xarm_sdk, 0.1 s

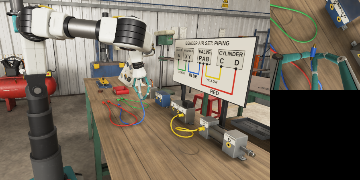R 548 -213 90, 23 5 -97, 23 -97 0, 6, tips 0 -21 198, 6 1 200, -2 0 198. Camera -57 -1014 419, 54 80 -27, 83 -56 0
arm.set_servo_cartesian([547.6, -212.9, 90.3, 179.9, -13.6, 13.3])
arm.set_gripper_position(30)
arm.move_thumb(0.0, -20.9, 198.1)
arm.move_index(5.7, 1.0, 199.6)
arm.move_middle(-1.7, 0.5, 198.3)

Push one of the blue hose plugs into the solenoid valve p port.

arm.set_servo_cartesian([562.2, -267.5, 91.1, 178.9, -15.4, -7.4])
arm.set_gripper_position(119)
arm.move_thumb(0.0, -3.1, 192.8)
arm.move_index(-22.3, -13.0, 185.6)
arm.move_middle(23.2, -13.1, 185.4)
